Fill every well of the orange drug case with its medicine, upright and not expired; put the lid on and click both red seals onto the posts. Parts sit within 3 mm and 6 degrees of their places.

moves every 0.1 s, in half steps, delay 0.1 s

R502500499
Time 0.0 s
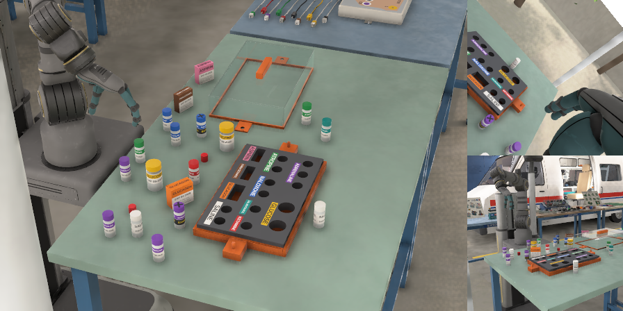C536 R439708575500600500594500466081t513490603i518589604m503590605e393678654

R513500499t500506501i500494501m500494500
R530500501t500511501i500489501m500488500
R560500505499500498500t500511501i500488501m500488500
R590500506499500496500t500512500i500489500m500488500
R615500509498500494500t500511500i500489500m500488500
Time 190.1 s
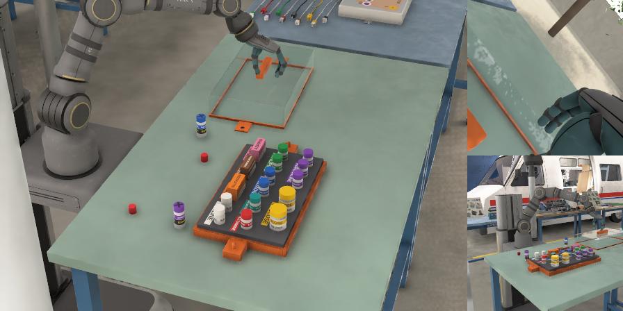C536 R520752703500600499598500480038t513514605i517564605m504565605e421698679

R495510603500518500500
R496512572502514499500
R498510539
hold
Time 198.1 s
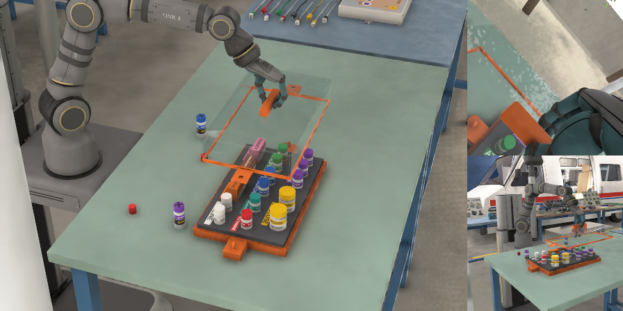C536 R519737628500600500594500467013t514526604i518551605m504552605e417688652

R485496368
R486496385
R486496403
R489496427
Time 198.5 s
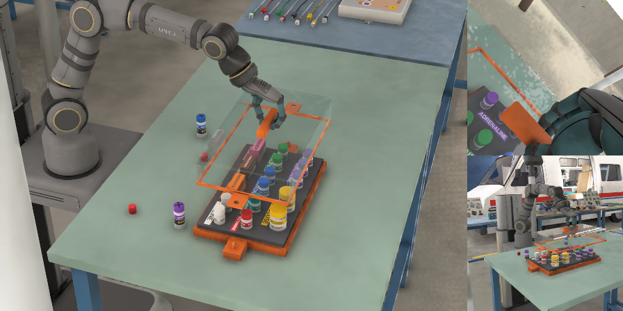C536 R517737607500600500594500466013t514526604i518551605m504552605e421690648

R490496448
R495496470
hold
hold
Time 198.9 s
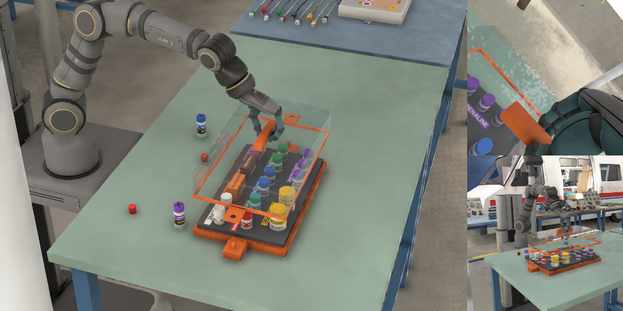C536 R516737599500600500594500466013t514526604i518551605m504552605e423690646

hold
hold
hold
hold
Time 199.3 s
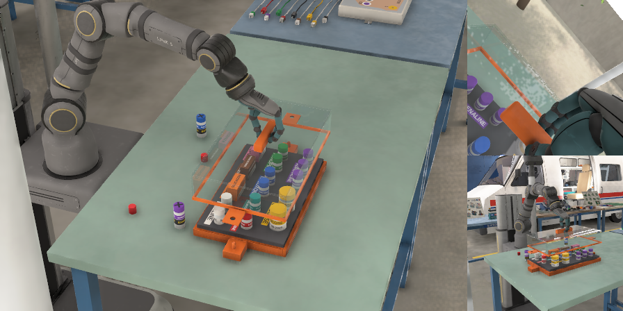C536 R516737599500600500594500466013t514526604i518551605m504552605e423690646

R498496501
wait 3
R497504499498498501500
R497516499496496501500
R497530499e505502507
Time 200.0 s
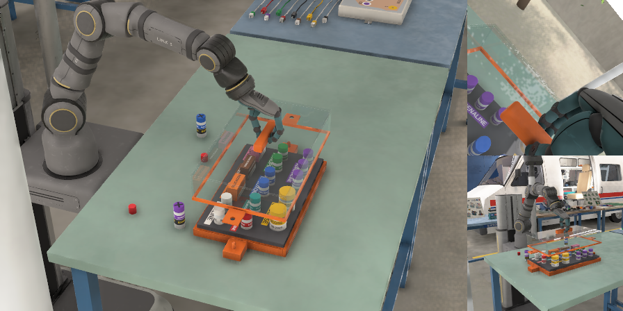C536 R515738599500600499594500467013t514526604i518551605m504552605e423690646

R500538500
R500544500498498501500
R500544500
R497540499
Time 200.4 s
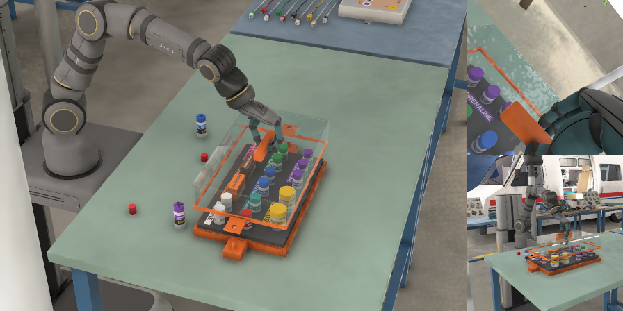C536 R516745599499600498595500468013t514526604i518551605m504552605e424691647

R497532499
hold
hold
R499498498
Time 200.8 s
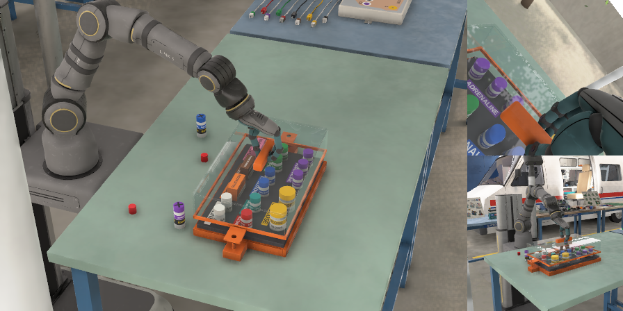C536 R515750599499600498595500468013t514526604i518551605m504552605e424691647

hold
hold
hold
R500498500
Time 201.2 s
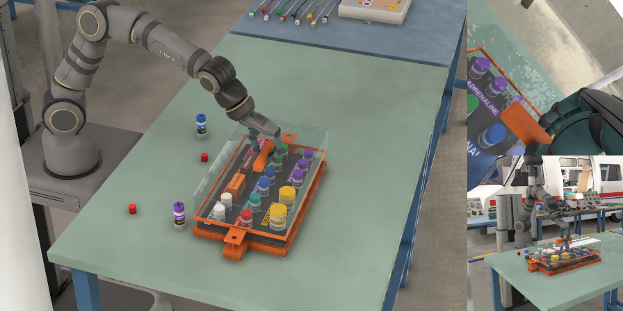C536 R515750599499600498595500468013t514526604i518551605m504552605e424691647

R500502500500502500500
R500508500
R498510501
R498512501
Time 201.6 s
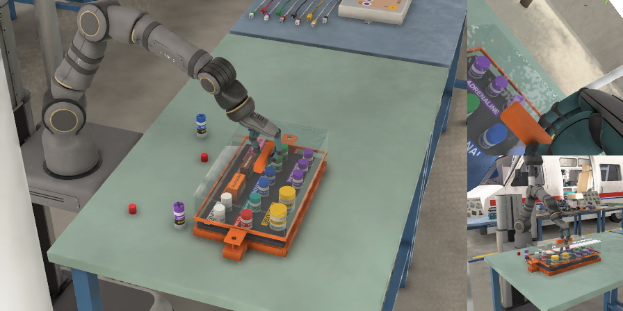C536 R515752599499600498595500467013t514526604i518551605m504552605e425691647

R498510501
R499510498
R499510498
R499512498
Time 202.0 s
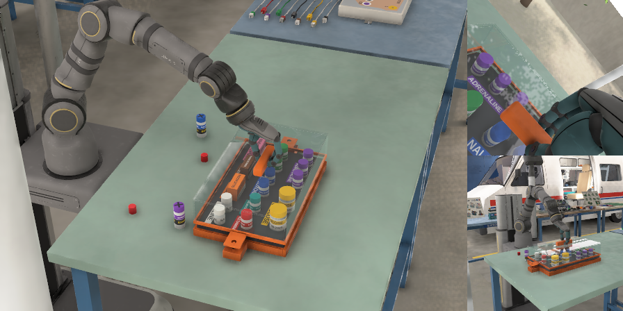C536 R515754599499600498595500468013t514526604i518551605m504552605e425691647

R499512498
R499512498
R499510498
hold
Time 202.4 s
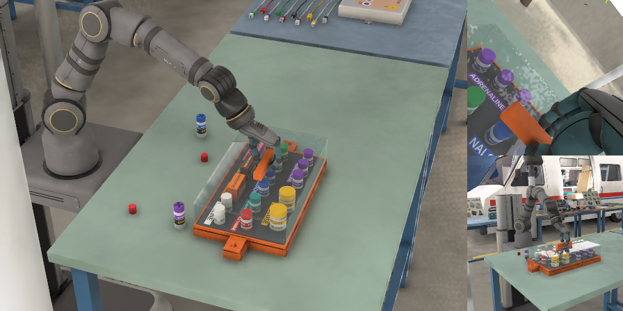C536 R515757599499600498595500467013t514526604i518551605m504552605e426692647

R498500501
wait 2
Rt506537479i498475487
R499502498t503520493i499487495m500493497
Rt499500500i499500500m500500501
Rt499499500i499501500m500501500
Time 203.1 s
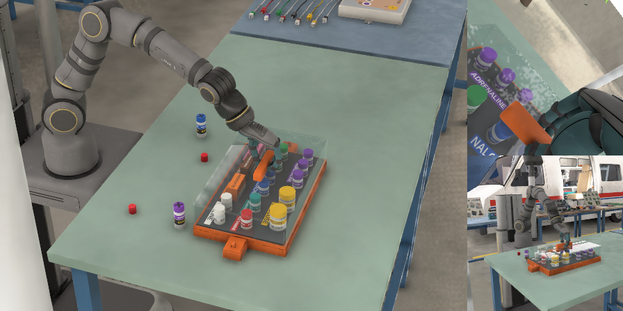C536 R515757599499600498595500468015t514525605i518552605m504552605e426692647

Rt500499500i500502500m500502500
Rt500499499m500502499
Rt500498500i500503500m500503500
R500502500t500492500i500510500m500509500
R500498500t499489500i500513500
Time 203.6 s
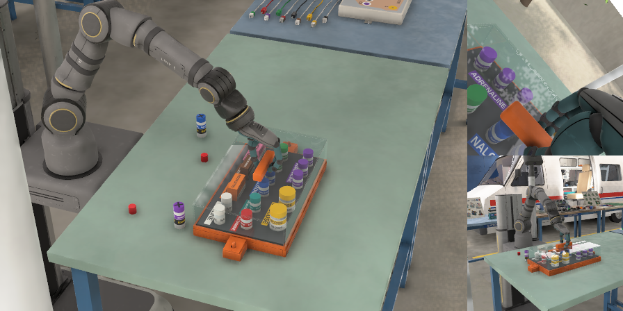C536 R515757599499600498595500467020t513522604i518554605m504555605e426692647

R500482500i500514500m499507500
R497464503i500510500m499503500
R477450524502506499500t500501500i500502500
R453448550502514499500i500496500
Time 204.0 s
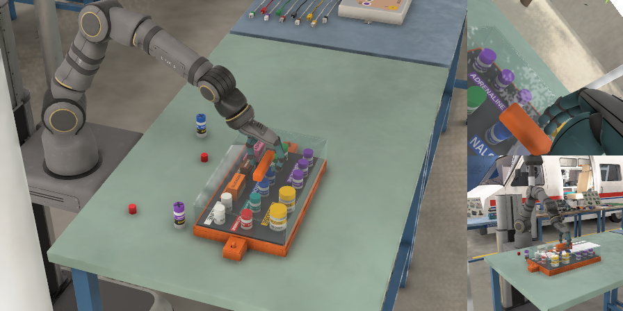C536 R515754599499600498595500467041t513512604i518569605m504563605e424691647

R428458580503522501500
R413476596503528501500i500496500
R406492605503528501500t500501500
R402500607502530499500
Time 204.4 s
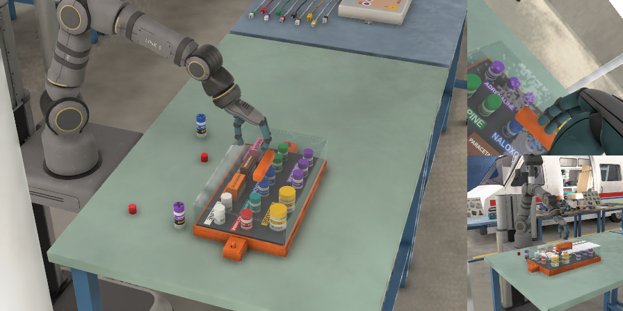C536 R504748612499600499590501457036t513515604i518564605m504564605e405685646

R402508607500530500500
R404516606499530498500
R411540597499528498500
R423568584499524498500
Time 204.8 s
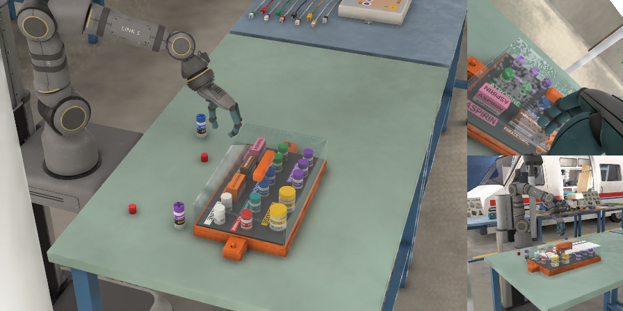C536 R489750629500600500582500443036t513515604i518564605m504564605e388686638

R447594557500516500500
R470608533500510500500
R485598512501504502500
R493576505
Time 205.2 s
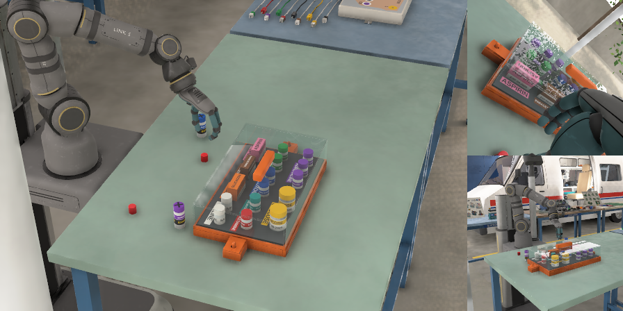C536 R481764638501600499577499436036t513515604i518564605m504564605e389685641

R498544501
R500522500
hold
hold
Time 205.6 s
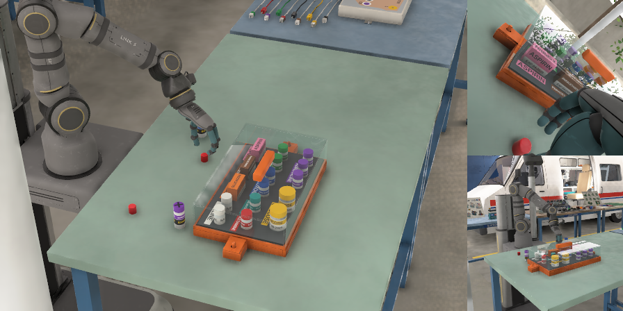C536 R480771638500600500576500436036t513515604i518564605m504564605e391685642

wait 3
R501498497
R503498497
hold
hold
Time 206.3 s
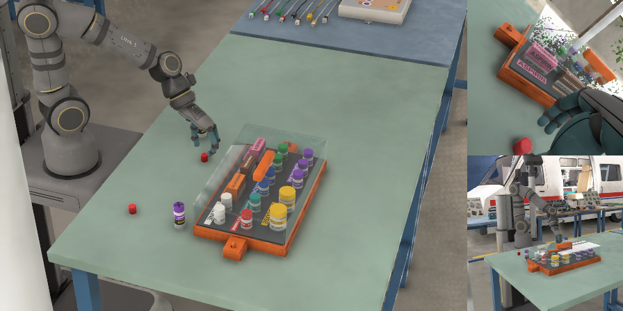C536 R480771638500600500577500436036t513515604i518564605m504564605e391685642

R501500497
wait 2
R500514500t500505500i500495500m500495500
R500528500
R500538500i500495500m500495500
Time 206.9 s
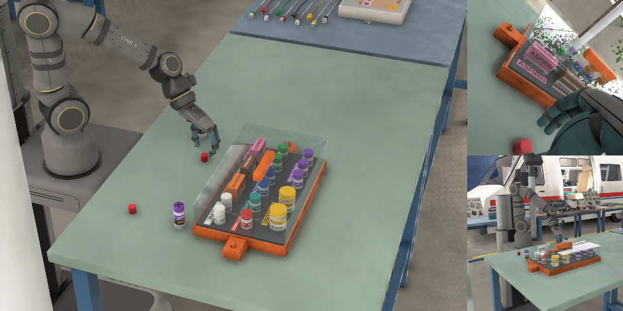C536 R480773638500600500577500436030t513518604i518560605m504560606e392685643

R501538497t500504500i500495500m500494500
R501526497t500504500i500495500m500494500
Rt500504500i500495500m500494500
Rt500504500i500495500m500494500
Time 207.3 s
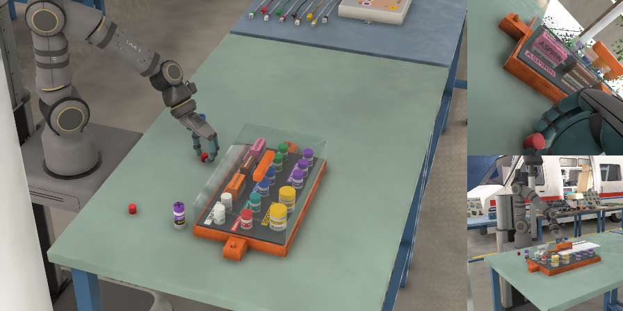C536 R480778638500600500576500436019t513522605i518555605m504554606e396685645

Rt500504500i500495500m500494500
Rt500504500i500495500m500494500
Rt499500500i500494500m500494500
Rt500503499i500498499m500498499
